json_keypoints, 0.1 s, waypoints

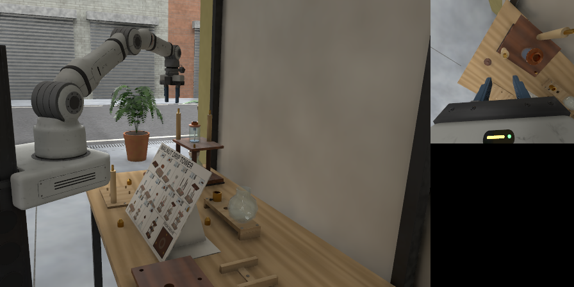R 757 195 1113, 0 0 -100, 23 -97 0, 46. Base. Camera -511 -984 1293, 79 57 -22, 59 -81 3
{"arm": {"points": [757.0, 194.4, 1233.3, 749.4, 226.7, 1113.3, 764.7, 162.4, 1113.2]}, "base": [0.0, 0.0, 0.000]}

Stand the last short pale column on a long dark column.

{"arm": {"points": [721.2, 193.5, 1213.3, 713.4, 225.2, 1093.1, 728.7, 160.9, 1093.4]}, "base": [1.0, 0.0, 0.000]}
